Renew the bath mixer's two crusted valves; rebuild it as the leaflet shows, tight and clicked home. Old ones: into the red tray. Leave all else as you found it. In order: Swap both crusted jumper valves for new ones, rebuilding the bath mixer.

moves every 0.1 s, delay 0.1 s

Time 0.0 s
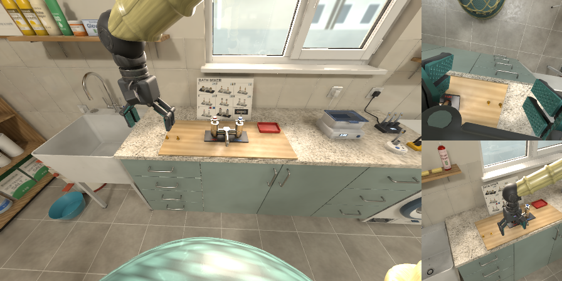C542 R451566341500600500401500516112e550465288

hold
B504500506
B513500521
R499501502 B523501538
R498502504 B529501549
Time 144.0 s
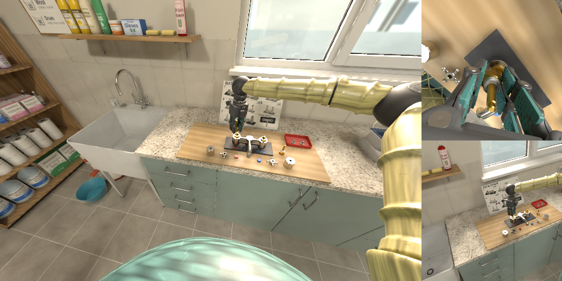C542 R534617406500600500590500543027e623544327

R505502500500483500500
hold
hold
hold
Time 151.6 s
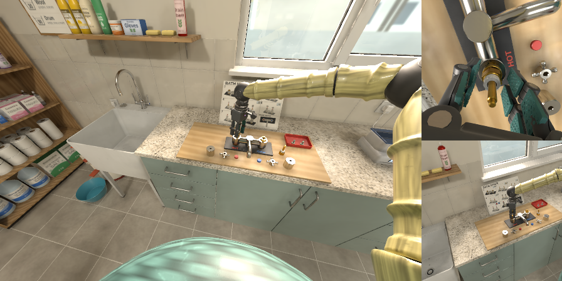C542 R536623407500600500437500423045e617529325

R500501500500447500500
R500500500500447500500e507515502
R499500500500448500500
R500501500500449500500e505513502
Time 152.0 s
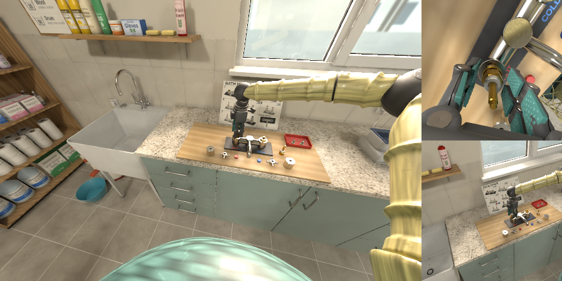C542 R536624407500600500512500401045e620536326

R500501500500450500500
R500500499499450500500e505513501
R499500499499449500500
R499501500500450501500e505513501
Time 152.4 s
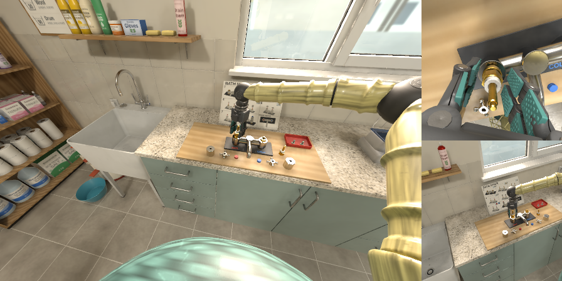C542 R536624407500600500578500437045e622541327

R499500501500450501500
R500500500500449500500e504511501
R500500500500462500500
R500500499500483500500
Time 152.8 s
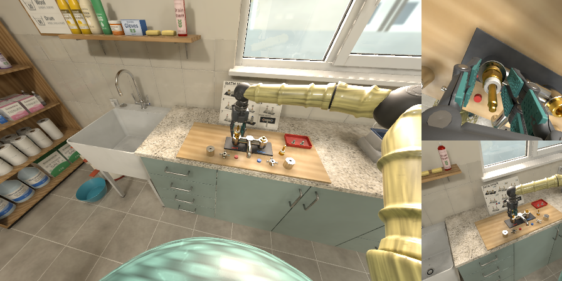C542 R536624407500600500600500508045e624546327

hold
hold
R499500500500501500460
R499500500500501500460
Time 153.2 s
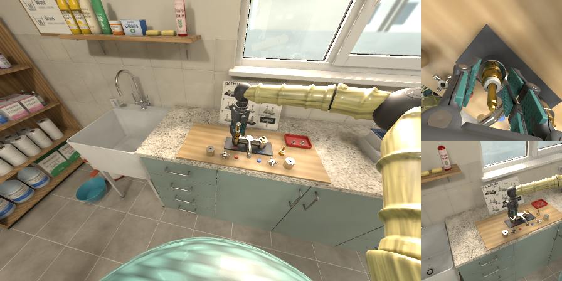C542 R536624407500600500597500523045e624547327

R500500500500500500460
R499500500500500500473
hold
R499500500500513500500
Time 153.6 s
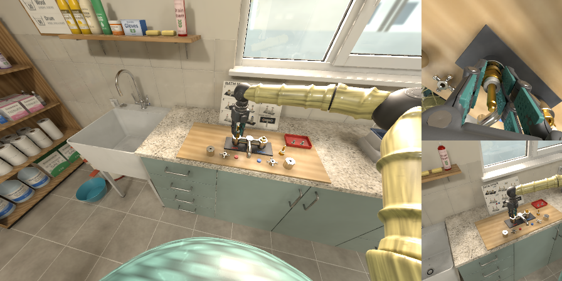C542 R536624407500600500597500523027e624547327

R499500500500534500500e499496499
R499500500500547500500
R499500500500550500500e497491499
R499500500500551500500
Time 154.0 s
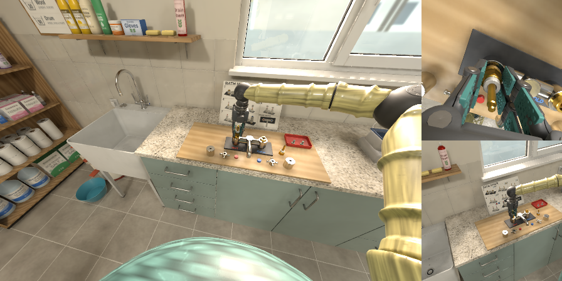C542 R536624407500600500598500481027e623544327

R499500500500550500500e496490499
R499499500501550499500e496490499
R498499500501551499500
R498499500500551500500e494487499
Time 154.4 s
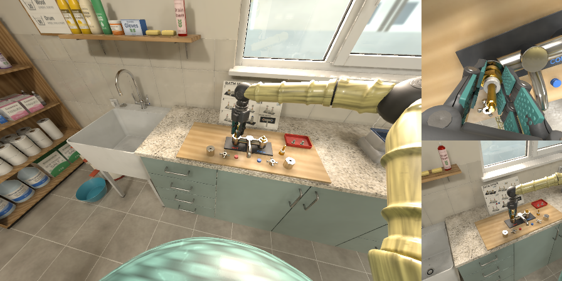C542 R536624407500600500557500418027e622540326

R498499500500552500500e494488499
R498499500500553499500e493487499
R498499501500553499500
R498499501500552499500e491484499
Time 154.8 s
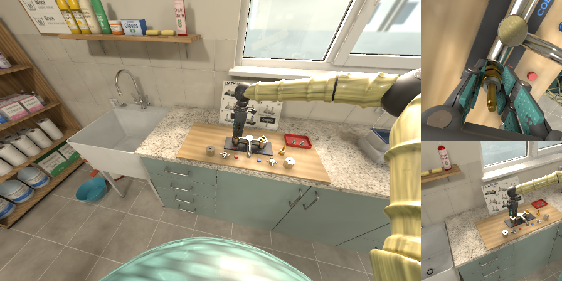C542 R536624407500600500482500402027e619534326

R498499501501553499500
R499499501501553499500e490484498
R499499501501553499500
R499499501501553499500e488482498
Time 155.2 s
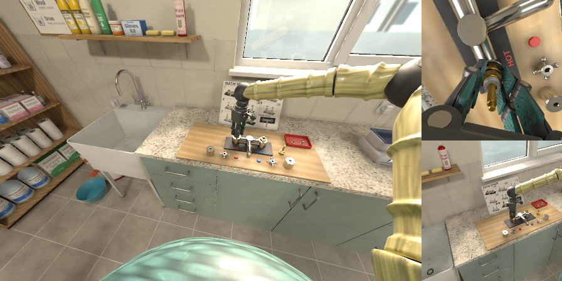C542 R536624406500600500417500445027e615527325

R499499501501553499500
R499499501501553499500e485480498
R499499501500554499500
R499499501500553499500e481480498
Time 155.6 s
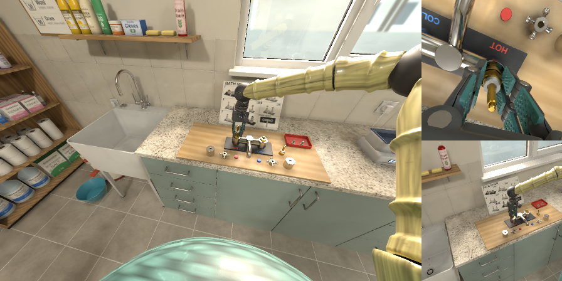C542 R536624406499600500405499531027e609518324

R500499501500553499500
R500499501500553499500e478479497
R500499501500553498500e477479497
R500498501500553498500
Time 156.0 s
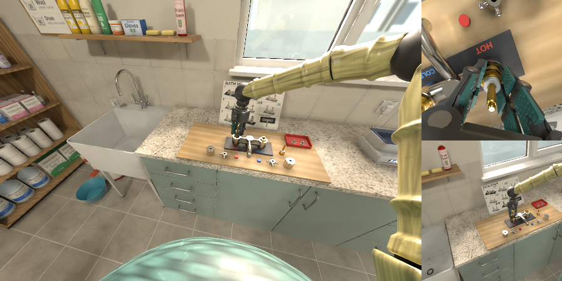C542 R536624406499600500448499585027e603511323

R500498501500554499500e472478497
R500498501500547499500
R500498501500526499500
hold
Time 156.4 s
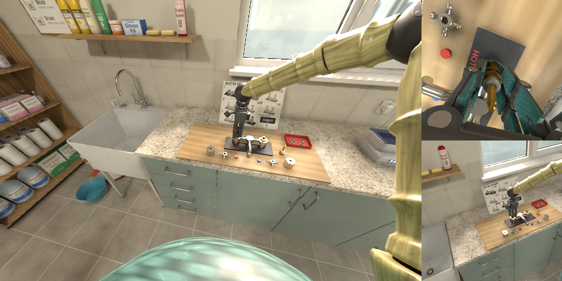C542 R536624407499600500522500598027e592503322

hold
R501498500500500499518
hold
hold
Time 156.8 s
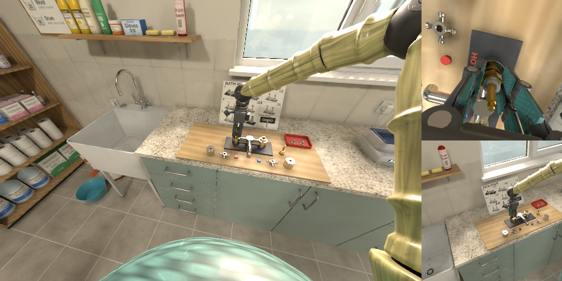C542 R536624407500600501530500596033e590501321

R499500500
R499500500500499500500
R499500500500483500500e512509502
R500500500499462500500
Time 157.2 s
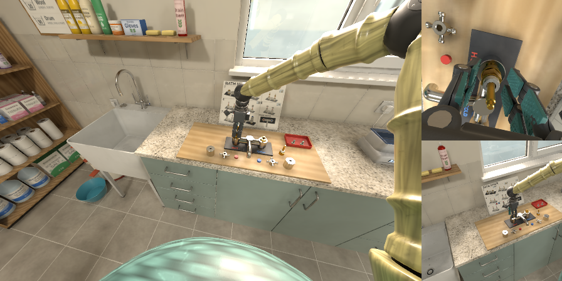C542 R536624407500600500526500597045e592503322

R501501500499451500500e526521504
R500500500500448501500
R500500500500447501500e524521503
R500500500500446500500e522522504
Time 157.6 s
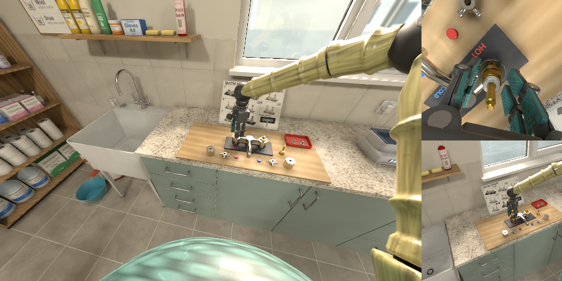C542 R536624407500600500463500593045e600509323

R500500500500447500500
R499501500500447500500e517520503
R499500499500447500500
R499500499499447500500e515520503
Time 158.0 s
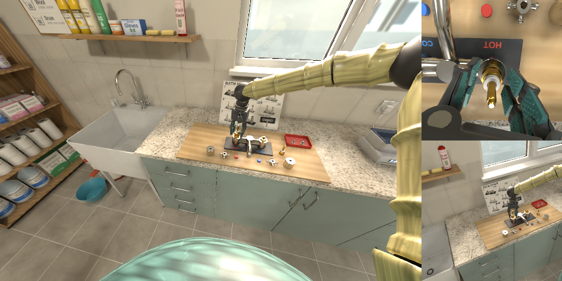C542 R536624407500600500407500538045e609518324

R500500500499447500500
R500501500500447501500e513519502
R500500500500447501500e513519502
R500500500500447500500
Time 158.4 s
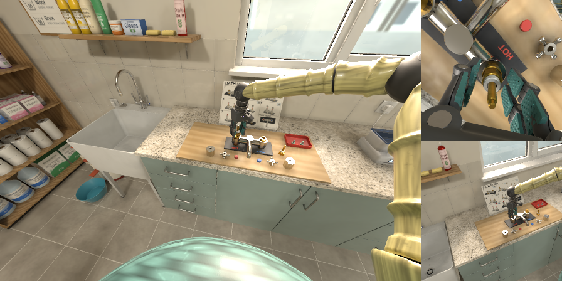C542 R536624407500600500409500459045e615526325

R499500500500447500500e508515502
R499500500500447500500
R500500500500447500500e508516502
R499500500500448500500
